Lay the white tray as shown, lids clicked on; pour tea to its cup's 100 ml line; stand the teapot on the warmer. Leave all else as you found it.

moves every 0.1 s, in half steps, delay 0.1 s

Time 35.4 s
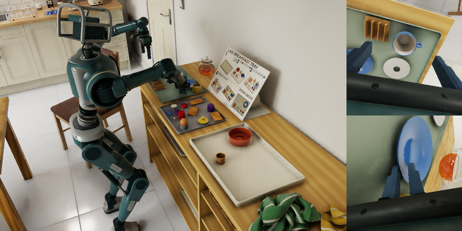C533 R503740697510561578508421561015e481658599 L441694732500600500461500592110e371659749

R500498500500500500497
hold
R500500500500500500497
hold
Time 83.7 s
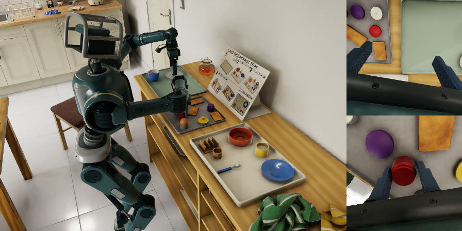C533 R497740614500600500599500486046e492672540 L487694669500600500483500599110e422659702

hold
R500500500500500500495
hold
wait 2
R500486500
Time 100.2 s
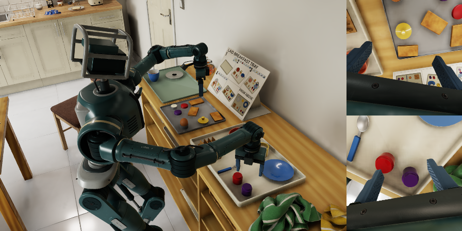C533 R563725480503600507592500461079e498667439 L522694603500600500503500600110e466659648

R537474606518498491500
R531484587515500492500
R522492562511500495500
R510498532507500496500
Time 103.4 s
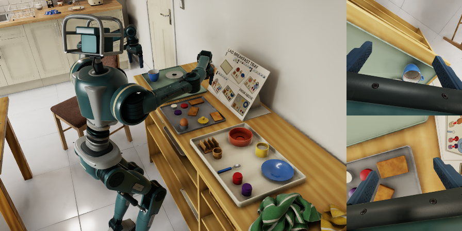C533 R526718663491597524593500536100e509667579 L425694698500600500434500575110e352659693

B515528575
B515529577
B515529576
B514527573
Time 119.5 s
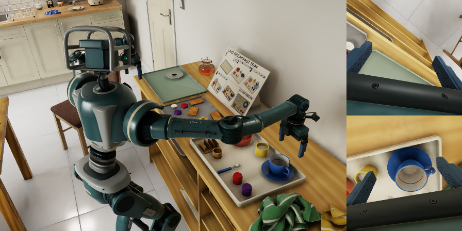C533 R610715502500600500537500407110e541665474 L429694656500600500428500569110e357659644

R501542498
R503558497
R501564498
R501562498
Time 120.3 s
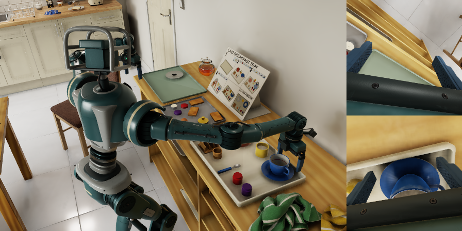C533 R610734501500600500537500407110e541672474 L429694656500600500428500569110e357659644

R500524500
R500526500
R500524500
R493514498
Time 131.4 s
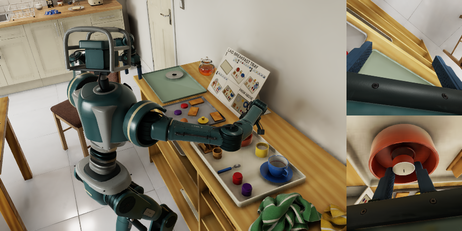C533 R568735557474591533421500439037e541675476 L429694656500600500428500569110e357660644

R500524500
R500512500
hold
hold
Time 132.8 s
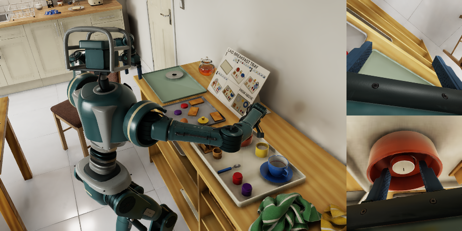C533 R568738556474591533421500439052e541677477 L429694656500600500428500569110e357660644

R494452508500498498497
R466456538496488491500
R434466573489478480497
R416476592486472477500
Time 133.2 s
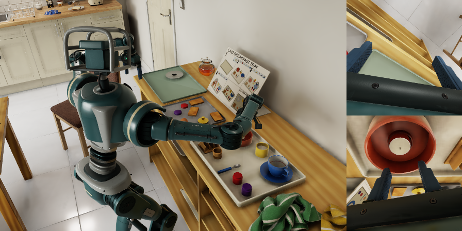C533 R565729559476592532423502437049e542674477 L429694656500600500428500569110e357660644

R413482595486472477497
R414490592484472479500
R413496595482470480497e494478615
R413504595483470482500
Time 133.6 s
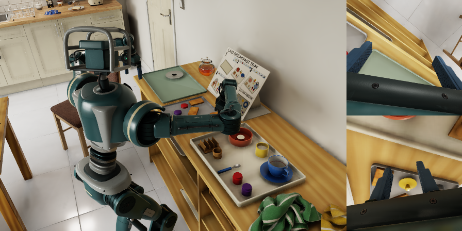C533 R545725581488598515440505420041e543671496 L429694656500600500428500569110e357660644

R417510589483472484497
R432512573486476485500
R449512552489480488497
R474506527
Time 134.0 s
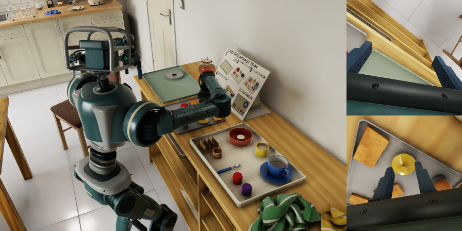C533 R530727597498600503456502410038e538668521 L429694656500600500428500569110e357660644

R492502510498496499500
hold
hold
R499506502
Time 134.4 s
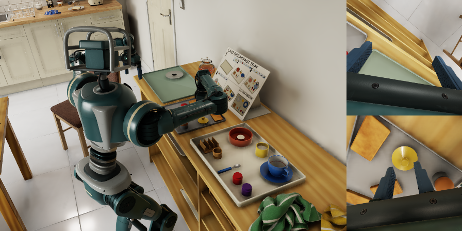C533 R527728601500600500461500408035e535668527 L429694656500600500428500569110e357660644

R495514503
R495536503
R499554502
R500554500
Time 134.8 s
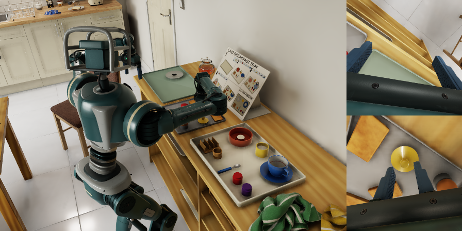C533 R526733602500600500461500408035e535670528 L429694656500600500428500569110e357660644

R500540500
R502520500
hold
hold
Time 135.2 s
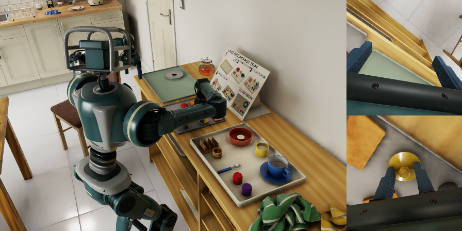C533 R526740602500600500461500408035e534674528 L429694656500600500428500569110e357660644

R500500500500502502495
hold
R500500500500500500495
R500498500500500500495
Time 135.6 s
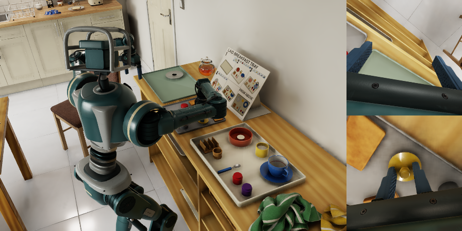C533 R526740602499600500460500408027e534674528 L429694656500600500428500569110e357660644

R498498500500500500495
R500500500500500500495
R500500500500500500495
R500500500500500500495
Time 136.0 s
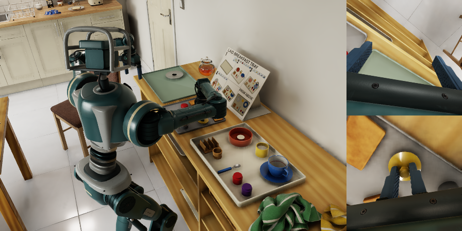C533 R526740602500600500460500408020e534674528 L429694656500600500428500569110e357660644

R500500500500500500495
hold
hold
R500500500500500500495
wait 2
R500488500
R505472495
R525454469500502500500
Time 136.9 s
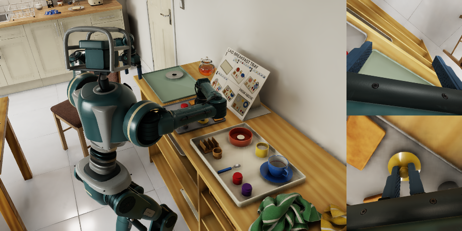C533 R526739602500600500460500408016e534674528 L429694656500600500428500569110e357660644

R547446443500506500500
R562442426500508500500
R563444422500508500500
R563444424500508500500
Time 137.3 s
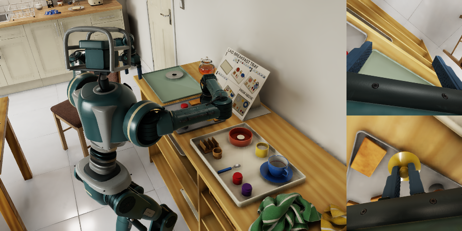C533 R535728591500600501457500410015e539668517 L429694656500600500428500569110e357660644

R565446424498508500500
R565448422498508500500
R566450419500508500500e505474431
R566452419500506500500
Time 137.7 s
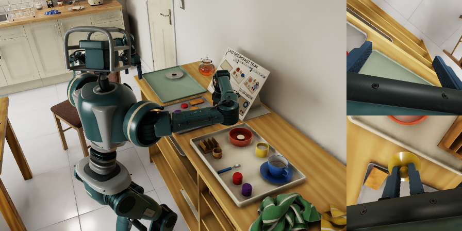C533 R547718577500600501452500412015e543664500 L429694656500600500428500569110e357660644

R566454419500506498500
R567456421498508499500
R568456419498508500500
R570458418500508500500
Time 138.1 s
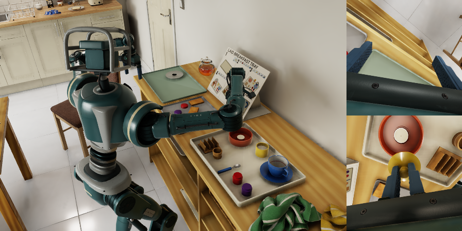C533 R563707558500600501447500415015e542660486 L429694656500600500428500569110e357660644

R569462416500508498500
R569464416500508498500
R568466419500508498500
R560474429498508500500
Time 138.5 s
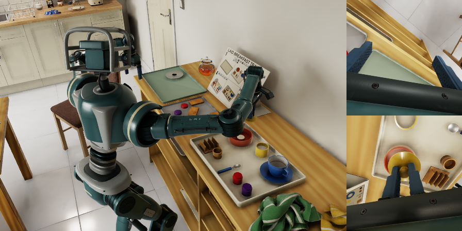C533 R577698540500600501442501418015e541659476 L429694656500600500428500569110e357660644

R547482443498506500500
R527490468
hold
hold
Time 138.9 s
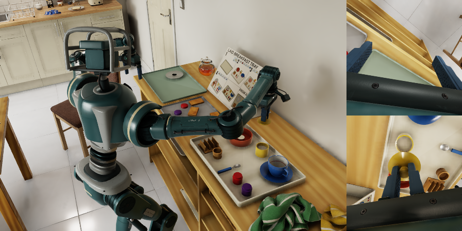C533 R587694528499600500439500421015e540658473 L429694656500600500428500569110e357660644

hold
hold
hold
R500530500e498502490
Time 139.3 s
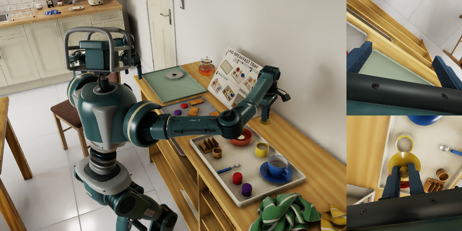C533 R587694528500600500439500421015e540658474 L429694656500600500428500569110e357660644

R501562498
R503590495
R505600495
R503604497
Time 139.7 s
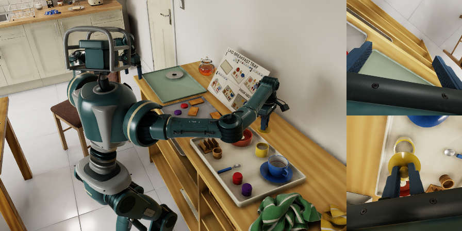C533 R588705528500600500439500421015e540661471 L429694656500600500428500569110e357660644

R503598497
R501572498
R500542500
R498522500
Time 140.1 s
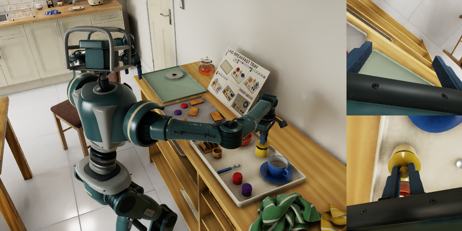C533 R588726527500600500439500421015e540667470 L429694656500600500428500569110e357660644

R500516500
R500510500
hold
hold
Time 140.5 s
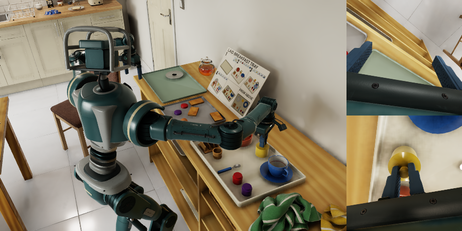C533 R588729527500600500439500421016e540668470 L429694656500600500428500569110e357660644

hold
R500500500500500500516
hold
hold
hold
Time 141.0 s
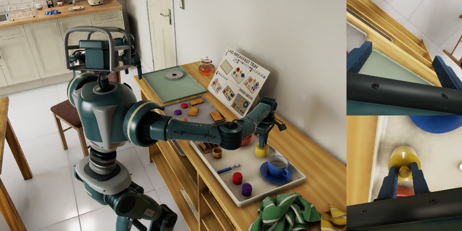C533 R588729527500600500439500421025e540668470 L429694656500600500428500569110e357660644

hold
hold
R500476500
R496454509501498498540
R476458550504484484540
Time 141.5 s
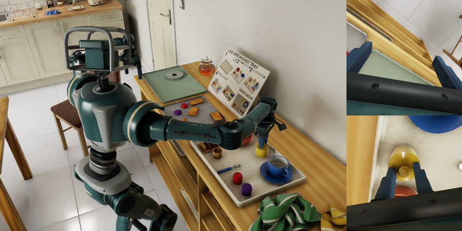C533 R588727527500600500439500421031e540668470 L429694656500600500428500569110e357660644

R453478592505470470540
R439492619503462464540e507488527
R437496624501462465540
R438500621499464465536
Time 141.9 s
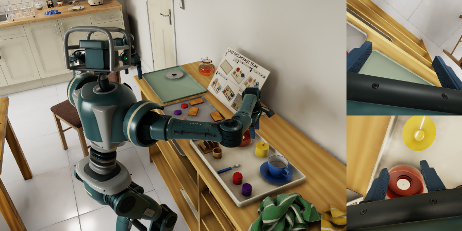C533 R580721543517598504456512411061e541666473 L429694656500600500428500569110e357660644

R438506619499466465500
R438508619497466464500
R436512620495466464500
R435514618491468463500e495498617
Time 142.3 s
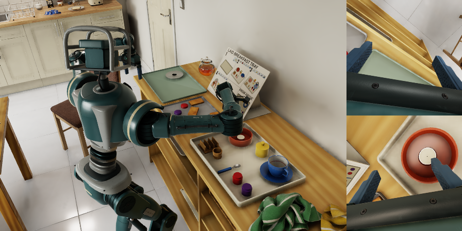C533 R569722566538592510481518404092e543665489 L429694656500600500428500569110e357659644

R437518617488470462500e485502626
R441520616488470460500e472508631
R440524612488472462500e459514630
R451522591488478468500e457512606
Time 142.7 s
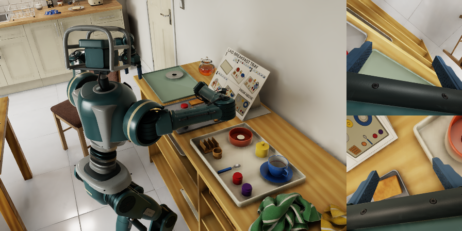C533 R555725591559579515509512401097e540666516 L429694656500600500428500569110e357659644

R463516567490484476500
R482508535495490487500
hold
R500502500
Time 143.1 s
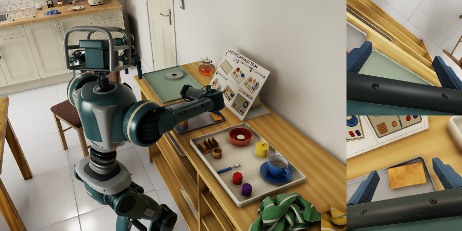C533 R545729609573566519525501403097e532669533 L429694656500600500428500569110e357660644

R500502498500500500500
R500504500500500500506
R500518502500502500500
R499536504
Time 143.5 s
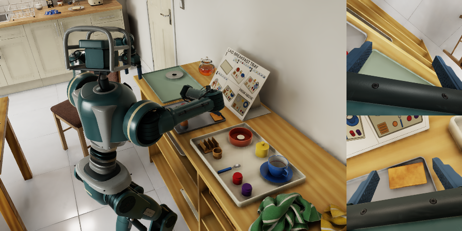C533 R545729609573566519526500403099e532669533 L429694656500600500428500569110e357660644

R499542502
R500538500
R502532500
R500524500
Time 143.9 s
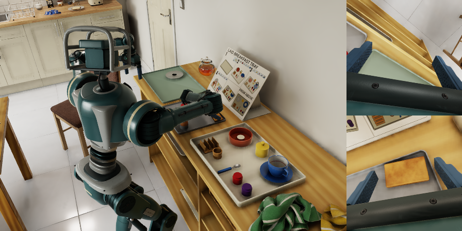C533 R545736610573566519525500403103e530674535 L429694656500600500428500569110e357660644

R498514500
hold
R502514500501500504497
hold
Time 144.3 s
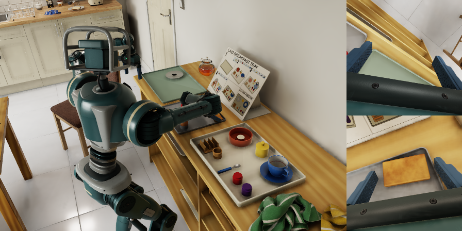C533 R545739610574565519525499403103e529675536 L428694656500600500428500569110e357659644

R500512498503500503497
hold
R500512498503500503497
hold
